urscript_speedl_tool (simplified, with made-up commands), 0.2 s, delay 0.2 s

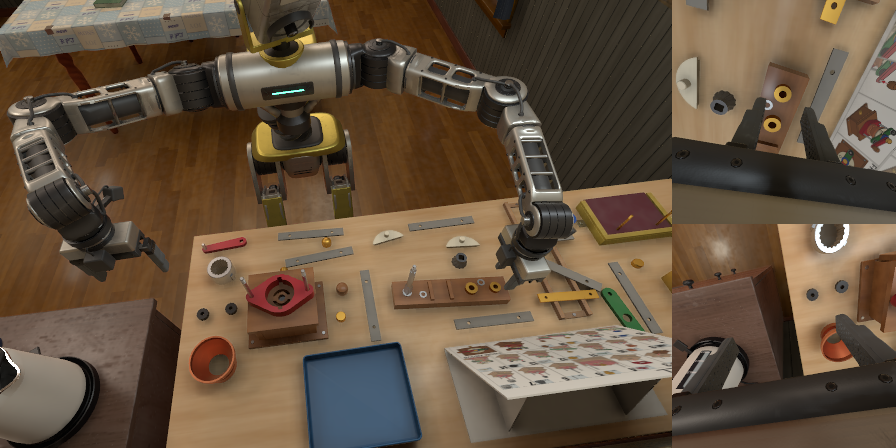R -422 605 327, 0 100 0, 99 0 15, 110. L 343 729 362, 0 100 1, 12 1 -99, 40. Base. Camera 827, -4 82 57, 100 4 0

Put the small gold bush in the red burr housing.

right: speedl(in_tool([0.000, 0.000, 0.000, 0.00, 0.00, 0.00]), a=5)
right: rq_move(0)
left: speedl(in_tool([0.000, 0.000, 0.000, 0.00, 0.00, 0.00]), a=5)
left: rq_move(162)
set_base([0.000, 0.000, 0.00])
